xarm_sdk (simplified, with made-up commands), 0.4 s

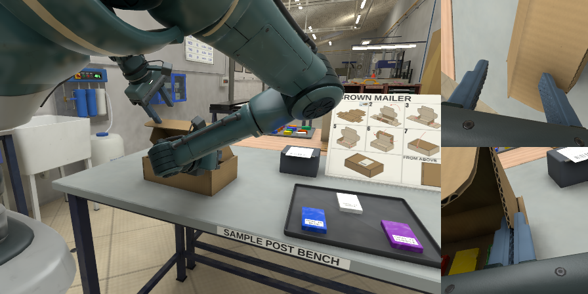R 478 -83 965, 98 -5 -20, -5 -100 -2, 2. L 470 89 1077, 63 -3 -78, -78 5 -63, 60. Base. Camera -108 -389 1157, 87 43 -25, 45 -89 0
right.set_servo_cartesian([478.5, -82.8, 964.7, -175.1, -78.7, -7.9])
right.set_gripper_position(16)
left.set_servo_cartesian([469.6, 88.8, 1076.7, -141.0, 0.4, -93.3])
left.set_gripper_position(462)
base.move(0.0, 0.0, 0.0)

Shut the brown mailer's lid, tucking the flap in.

right.set_servo_cartesian([479.3, -82.9, 964.7, -175.5, -77.7, -7.5])
right.set_gripper_position(3)
left.set_servo_cartesian([495.0, 87.5, 1032.9, -141.1, 0.1, -93.2])
left.set_gripper_position(337)
base.move(0.1, 0.0, 0.0)
